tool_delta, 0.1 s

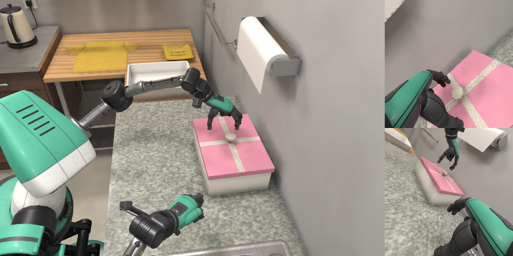R -11 757 509, 20 95 25, 57 -32 76, 83, tips 15 -3 125, 24 95 126, 7 96 125, -10 40 66, -21 39 60. L 116 702 857, 7 100 1, -100 7 1, 83, tips 15 2 125, 24 -96 125, 6 -96 125, -10 -40 66, -21 -39 60. Base. Camera 890, 0 64 77, 100 0 0

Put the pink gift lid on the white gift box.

R501494492501498506499t500500500i500500500m500500500r500500499l500501499 L491532490505501500501t500500500i500500500m500500500r500500499l500500500 B500500500
